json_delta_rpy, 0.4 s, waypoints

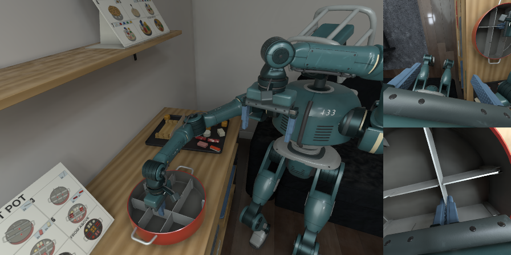R 607 -330 45, 0 0 -100, 96 26 0, 2. L 413 -52 402, 0 0 -100, 0 -100 0, 110. Base. Camera 919 112 725, -65 -56 -52, -62 78 -6

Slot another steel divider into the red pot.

{"right": {"position": {"x": 0.0, "y": 0.0, "z": -2.0}, "rotation": {"roll": 0.0, "pitch": 0.1, "yaw": -0.1}, "grip": 0.20}, "left": {"position": {"x": 0.2, "y": -0.1, "z": -0.2}}}
